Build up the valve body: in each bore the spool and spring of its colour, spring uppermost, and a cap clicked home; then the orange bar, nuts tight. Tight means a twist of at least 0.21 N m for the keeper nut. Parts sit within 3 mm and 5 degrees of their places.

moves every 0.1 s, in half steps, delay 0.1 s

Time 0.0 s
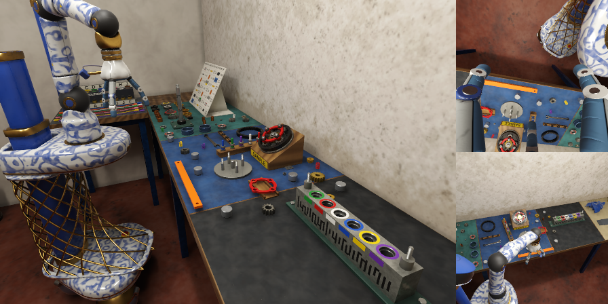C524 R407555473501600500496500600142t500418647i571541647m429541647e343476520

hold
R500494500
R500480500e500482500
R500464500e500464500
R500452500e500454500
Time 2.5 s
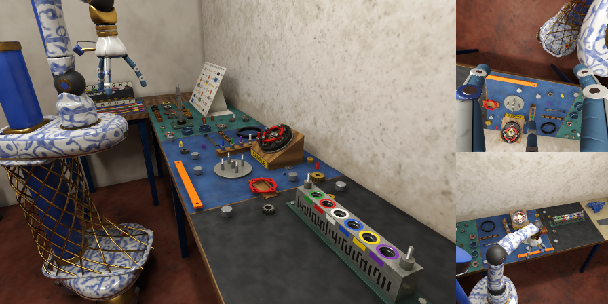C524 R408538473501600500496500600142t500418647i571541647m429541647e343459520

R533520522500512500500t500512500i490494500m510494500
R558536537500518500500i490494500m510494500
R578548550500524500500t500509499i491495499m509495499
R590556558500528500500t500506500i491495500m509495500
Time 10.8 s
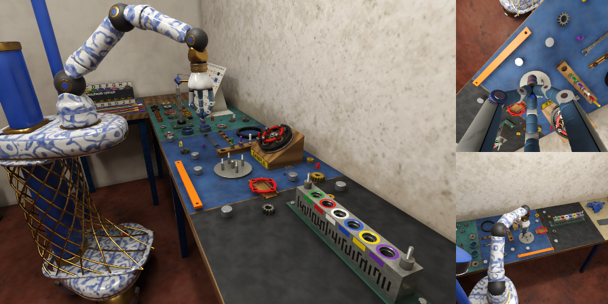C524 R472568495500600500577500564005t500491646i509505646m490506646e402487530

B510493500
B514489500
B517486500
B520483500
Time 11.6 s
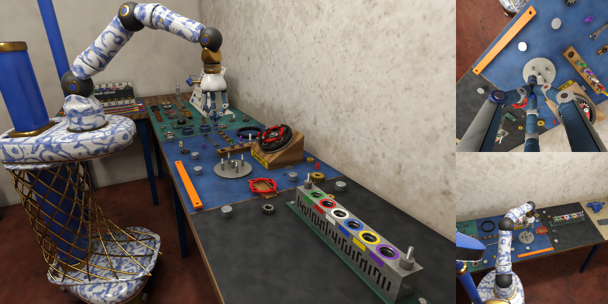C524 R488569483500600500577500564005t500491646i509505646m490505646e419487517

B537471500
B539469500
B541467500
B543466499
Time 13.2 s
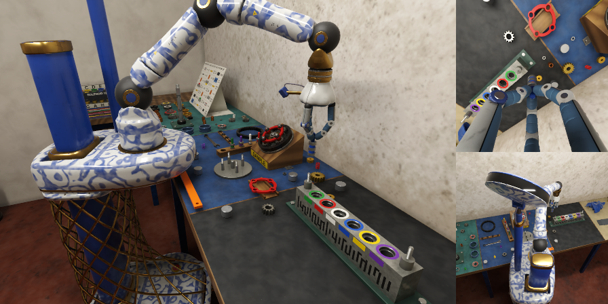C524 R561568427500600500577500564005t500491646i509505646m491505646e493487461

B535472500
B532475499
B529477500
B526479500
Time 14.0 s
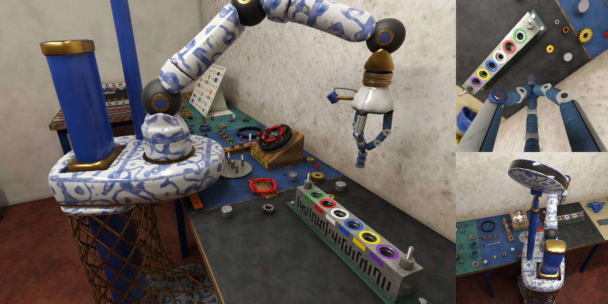C524 R585569409500600500577500564005t500491646i509505646m491505646e515487444

B507494500
hold
hold
hold
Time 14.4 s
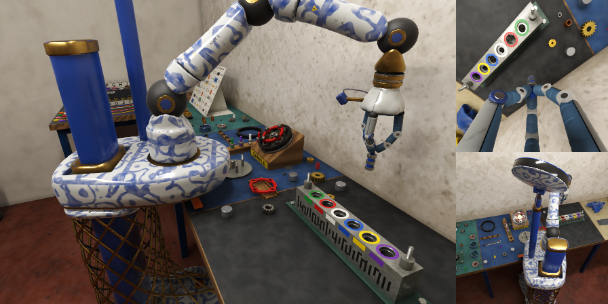C524 R587569407500600500577500564005t500491646i509505646m491505646e517487442

hold
hold
R490502483500488500500
R477508463500474500500
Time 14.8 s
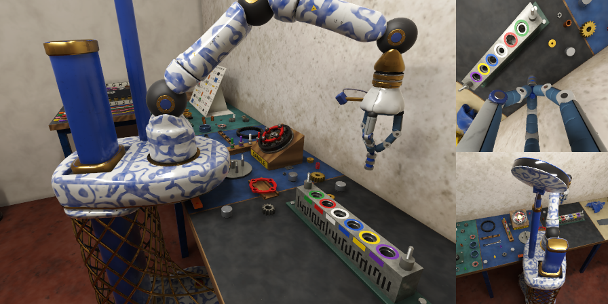C524 R587569407500600500577500564005t500491646i509505646m491505646e517487442

R462514434500458500500
R450518416500446500500
R445520404500438500500
R445524406502438501500
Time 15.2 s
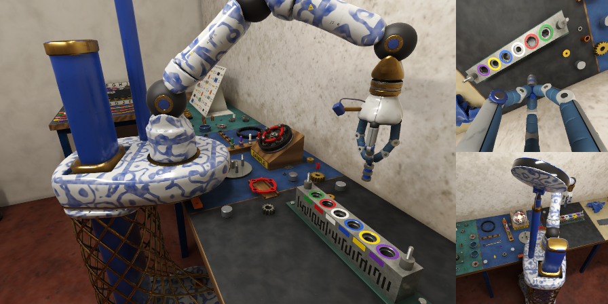C524 R580571395500600500557500582005t500491646i509505646m491505646e515485435

R456534426502444501500
R469542448500454500500
R483540472498472499500e506510485
R492532490e509510496
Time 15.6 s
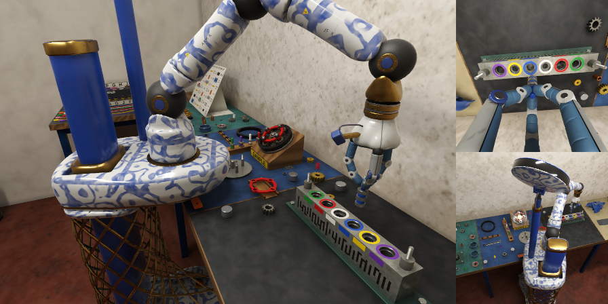C524 R570580378499600501518499598005t500491646i509505646m491505646e513485424

R498518499e506506502
Re502502501
hold
hold
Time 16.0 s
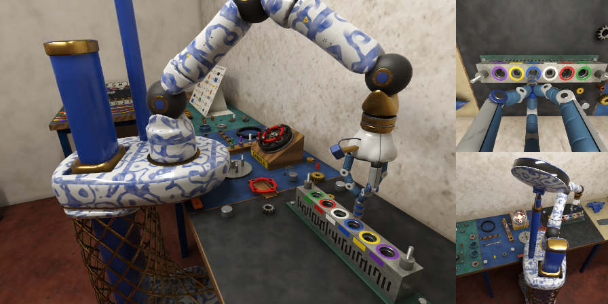C524 R570583377500600500516500599005t500491646i509505646m491505646e514486424

hold
R498508499
R498520501
R495526503
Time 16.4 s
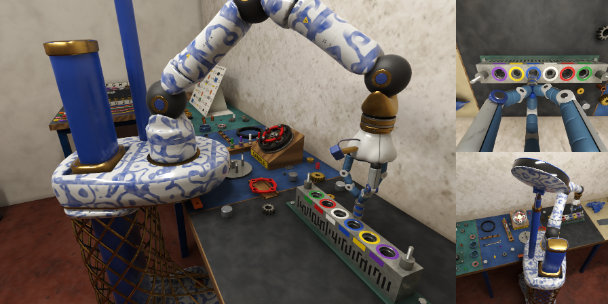C524 R570585377500600500516500599005t500491646i509505646m491505646e515486424

R495526503
R498524501
R498522501
R499520502
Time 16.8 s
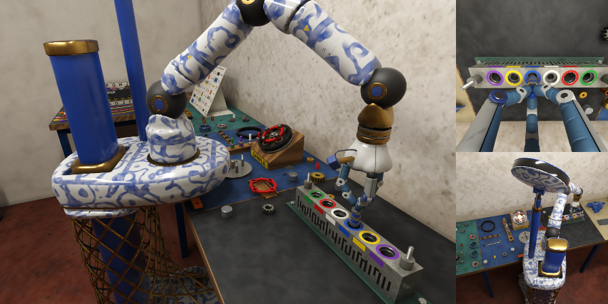C524 R569591378499600500516500599005t500491646i509505646m491505646e516488424

R498518499
R500512500
R500504500
Rt500509496i486494492
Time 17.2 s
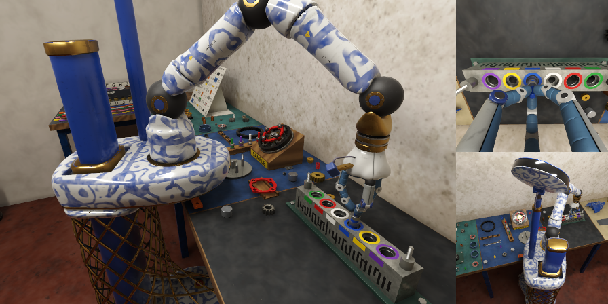C524 R569593378500600500516500599005t500491646i509505646m491505646e517489423

hold
R500502500
R500520500
R498538499
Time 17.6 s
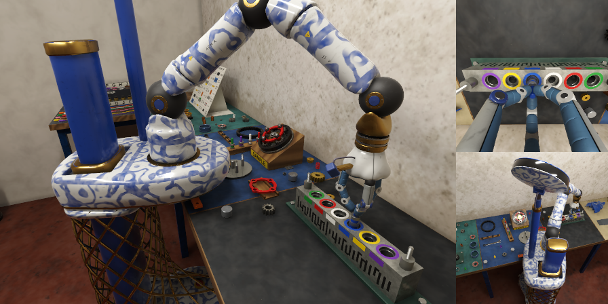C524 R569594378500600500516500599005t500491646i509505646m490505646e517489423

R498544499
R500536500t500507496i489495494m511494493
R499520502t500502499i496498498m504498498
Rt500499500i501500500m499500500
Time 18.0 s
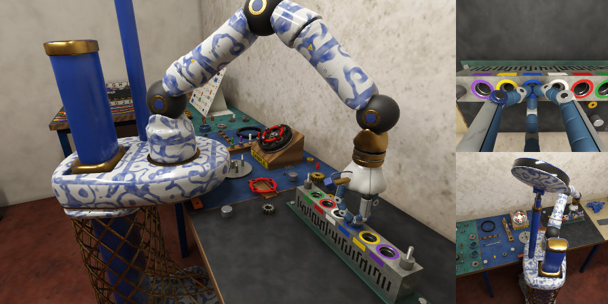C524 R569603378499600500516500599005t500490647i509505646m490506646e520493421

Rt500499500i501501500m499501500
Rt500498500i502501500m499501500
Rt500498500m498501500
Rt500496500i503502500m497502500
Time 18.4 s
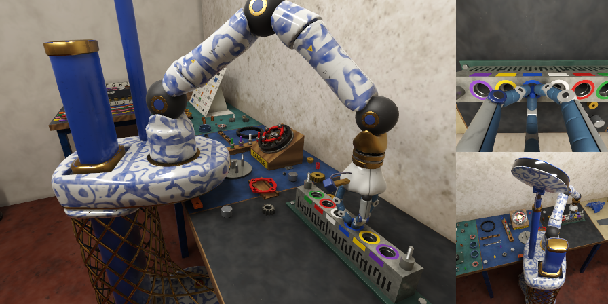C524 R569602378500600500516500599010t500488647i512507646m488507647e520493421

Rm498501500
Rt500496500i501501500
Rt500497500
hold
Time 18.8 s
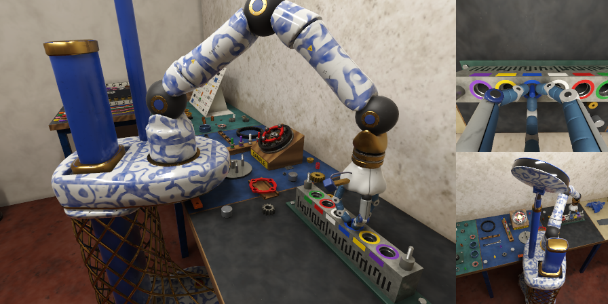C524 R569602378500600500516500599015t500484646i513508646m486508647e520493421

hold
Rt500501500
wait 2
R499476502t500497500i502501500m498501500e495490509
R497452510500502500500e485476519
R490442537500506500500t500495500i505502500m496503500e474460534
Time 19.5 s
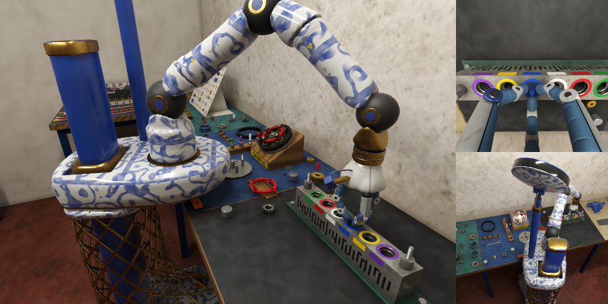C524 R569598379500600500516500599018t500483646i514508646m485508647e518491423

R478450566500510500500i504502500e464450548
R469458597500514500500e456444563
R462468616500516500500e450446569
R461476622499516502500m499500500
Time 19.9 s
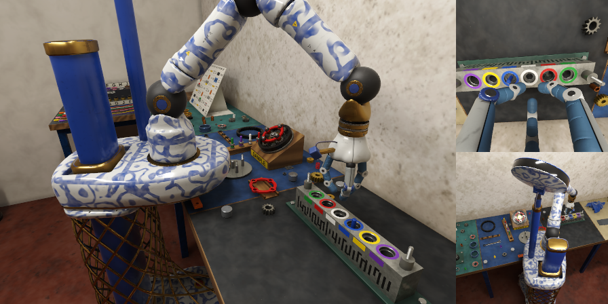C524 R563589397501600500525500597025t500479646i518510646m482511647e509479435

R462482616501514502500
R470488595501512502500
R478494573502510501500
R484498550
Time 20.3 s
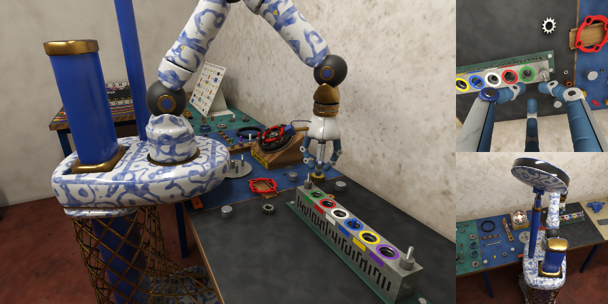C524 R557586418500600500534500594025t500479646i518510646m482510647e500473445

R488500538499504502500
R483500553499506502500
R476502581500510500500
R465504605500514500500
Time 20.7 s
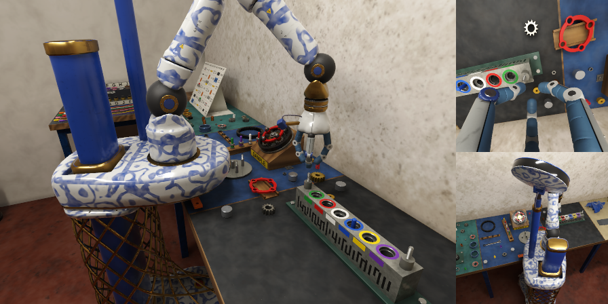C524 R554587427500600500538500593026t500479646i518510646m482510647e497471448

R461506620500516500500e460490547
R456510629502516501500e462492550
R456510629502516501500
R450510623500516500500
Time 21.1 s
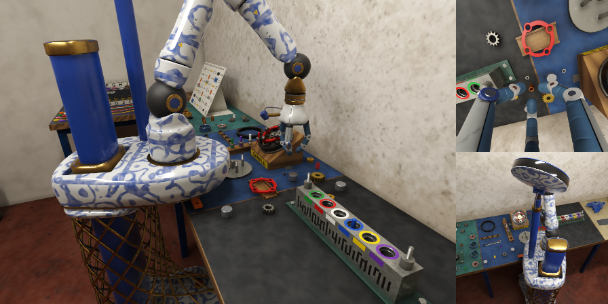C524 R544589456500600500549500587026t500479646i518510646m482510647e487469459

R444512622500516500500
R436512621502516501500
R431512616502516501500
R426510612502516501500
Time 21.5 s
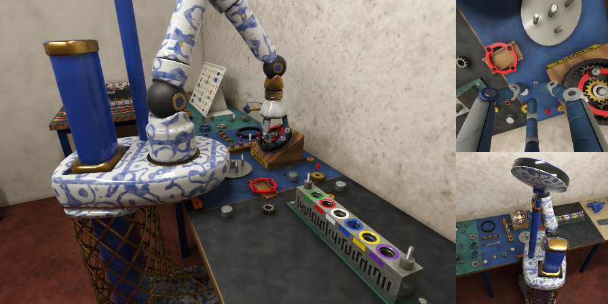C524 R531591481500600500559500581026t500479646i518510646m482510647e479468468

R424510612502518501500
R424512612502518501500e456510546
R424512612502516501500
R424512612502516501500
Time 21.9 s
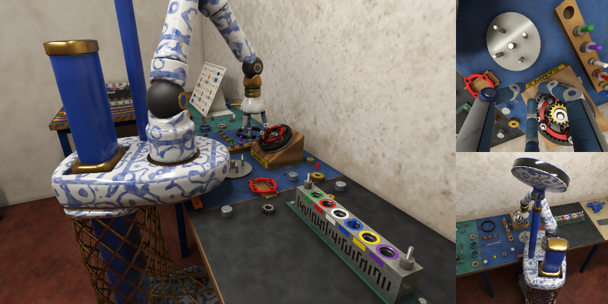C524 R515594505500600500568500573026t500479646i518510646m482510647e470470477

R425512608502516501500
R435510594502514501500
R445508580502512501500
R461506558502508501500
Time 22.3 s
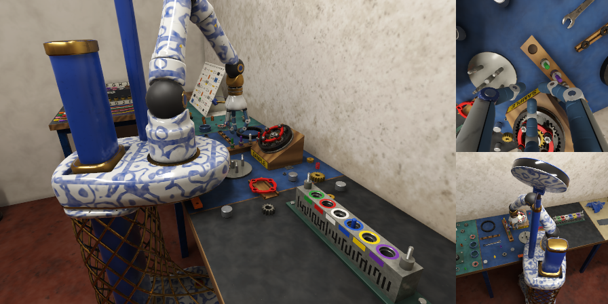C524 R501596525500600500575500566026t500479646i518510646m482510647e462474486

R475504539502506501500
R488502520
hold
hold
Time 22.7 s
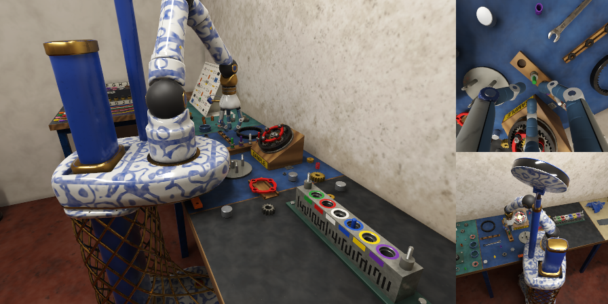C524 R498596530500600501577500564026t500479646i518510646m482510647e461476488

hold
hold
R502518501
R505538504
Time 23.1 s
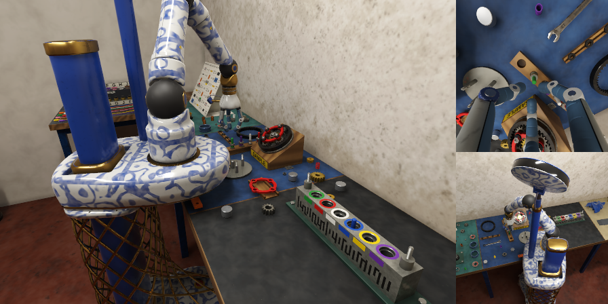C524 R498598530500600501577500564026t500479646i518510646m482510647e461476489

R507550504e509530536
R505548504t500502500i498499500m502499500e509528534
R502540501500500500500t500502499i497498499m503498499
R502528501t500505498i493496497m508496497
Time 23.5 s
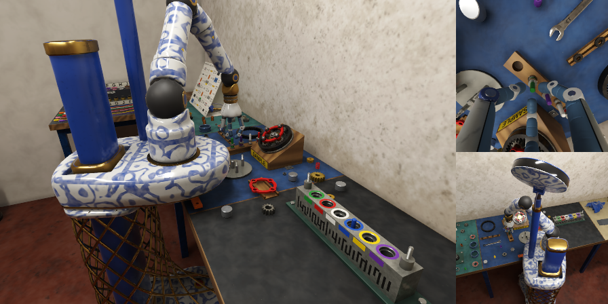C524 R499608531500600500577500564023t500481646i517510646m483510646e463482496

R500514500t500500501i499500500m501500500
R498504499t500502500i497499499m503498499
Rt500499502i502501502m498501502
Rt500502499i499499499m502499499
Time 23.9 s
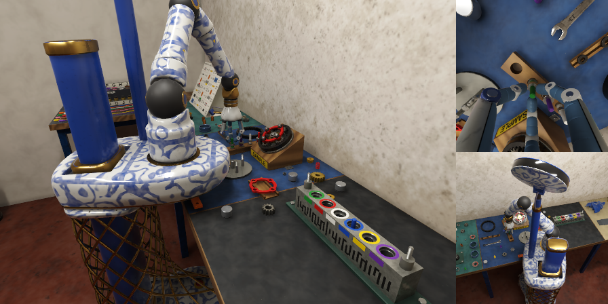C524 R499609531500600500577500564018t500482647i514508646m486508646e464483497

Rt500501500i501500501m500500501
Rt500505500i497498501m503498501
Ri498499501
Rt500504500i497498500m504498500
Rt500505500i496498500m505497500
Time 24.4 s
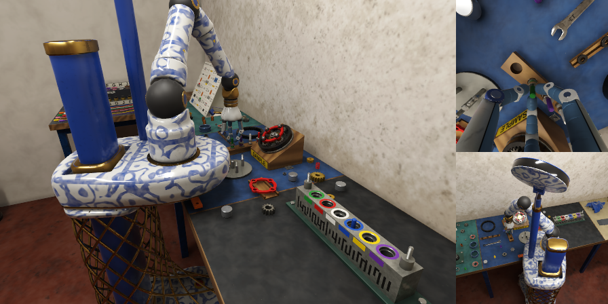C524 R499609531500600500577500564011t500487646i512507646m489507647e464483497

Rt500505500i496498500m505497499
Ri496498500m501500500
Rt500502499i497498498m504498498
Rt500504497i493496495m508495495
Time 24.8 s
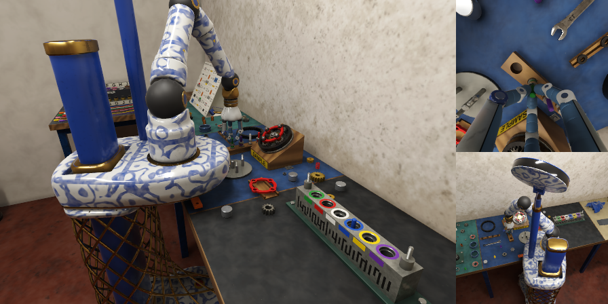C524 R499609531500600500577500564007t500490647i511506647m490506648e464483497

Rm509494494
Ri495497497m507496496
hold
Rm506497497
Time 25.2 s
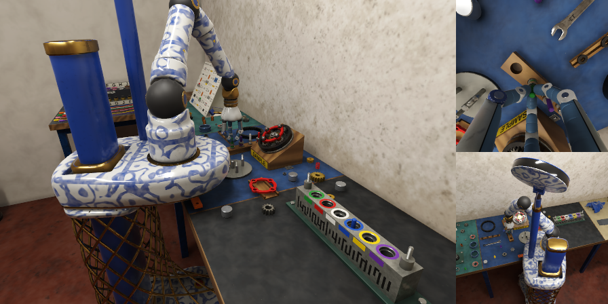C524 R499610531500600500577500564006t500490646i511505646m491505646e464483497

hold
R502496501t500505497i493497496m507496496
R502476499t500507497i491496496m509495495
R504454495i490496495m510495495
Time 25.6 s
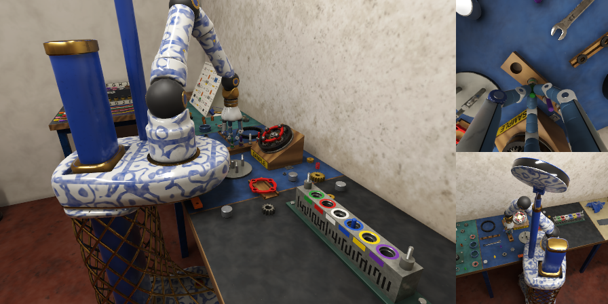C524 R500608531500600500577500564006t500490646i510505646m491505647e464482496

R511440474500494500500
R524436449500488500500t500507496i490495494m511494494
R539446417500484500500t500508496i489494494m512493493
R551458396498482499500t500509495i487493493m513492492
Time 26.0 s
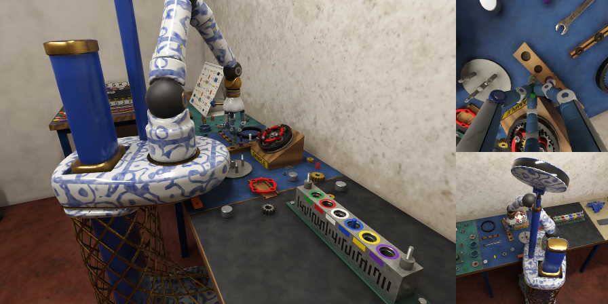C524 R504596521500600501572499569005t500491646i510506646m491505647e465473484

R556466387498482499500i487493492m514492491
R554468384498482501500
R555470382498482501500
R557472383498480499500e514482442
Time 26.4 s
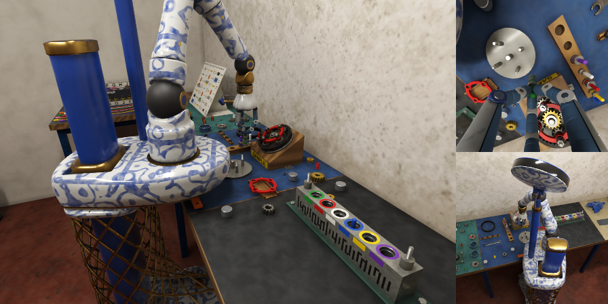C524 R515589497500600501563500578005t500491646i510505646m491505646e470466469

R557474383498480499500e512486447
R557474383498482499500e513488452
R557474381498482499500e516492457
R559474381498480499500
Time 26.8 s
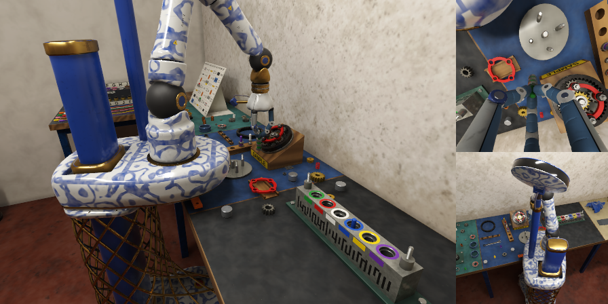C524 R527584473500600501551499586004t500491646i510505646m491505646e472463458

R557474381498480499500
R559474383498482499500
R557474383498482499500
R557476381498482501500
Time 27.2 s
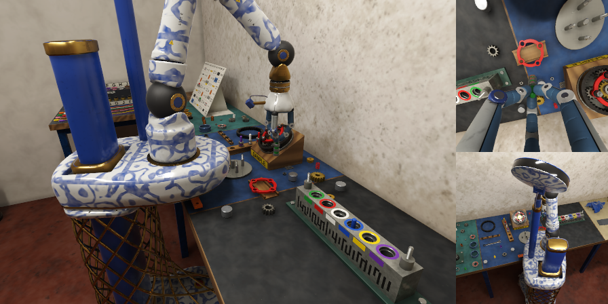C524 R539578448500600501539499592004t500491646i510505646m491505646e477463452

R556478385498482499500
R554480392498482499500e548516490
R546484409498484499500e545518494
R536490429500488500500
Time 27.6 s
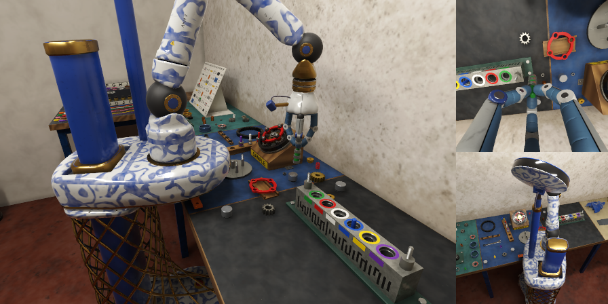C524 R549574426499600501527499596004t500491646i510505646m491505646e487466449

R524496451
R516500463499496498500
R516504463498494499500
R520510458498492499500
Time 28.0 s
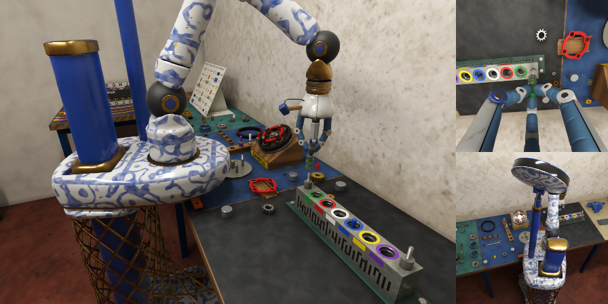C524 R553574417500600501523500597004t500491646i510505646m491505646e492469447

R518516464500494500500
R513522476500494500500
R506534485500494500500
R503548490501494498500
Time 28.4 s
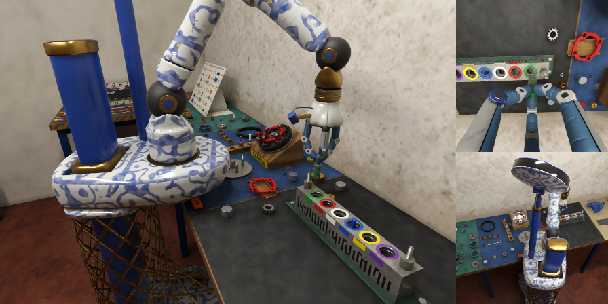C524 R556579411499600501518500598004t500491646i510505646m491505646e499472445

R502548494
R501538498498498499500i487495493
R500520500498498499500
hold
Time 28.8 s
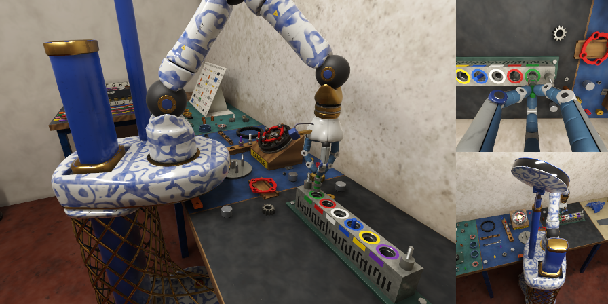C524 R557587410500600500515500599004t500491646i510506646m491505646e503475444

hold
hold
hold
R502508501
